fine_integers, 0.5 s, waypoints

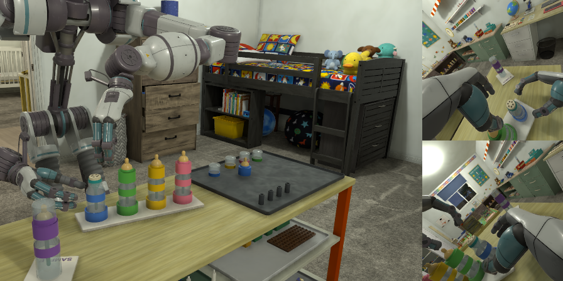R 534 -265 87, 64 73 -25, 75 -66 -1, 72, tips 22 12 153, 29 105 154, 6 104 154. L 594 -195 200, 0 0 -100, -70 71 0, 64, tips 23 -14 154, 30 -99 154, 5 -99 155. Base. Camera 1442 -705 509, -66 70 -27, 72 69 4
53421,-26474,8726,-19546,-8834,-15117,7236,2157,1169,15300,2949,10454,15433,602,10436,15412,59362,-19500,19989,-11882,29066,16,6433,2254,-1420,15373,2988,-9859,15450,536,-9927,15462,0,0,0

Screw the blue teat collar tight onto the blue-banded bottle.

56138,-23412,7673,-19669,-8692,-15215,7227,2148,1210,15302,2946,10441,15431,605,10484,15413,58499,-6534,21382,-14549,27886,51,6208,2166,-1605,15386,2982,-9918,15478,540,-9947,15457,-5,-1,-3
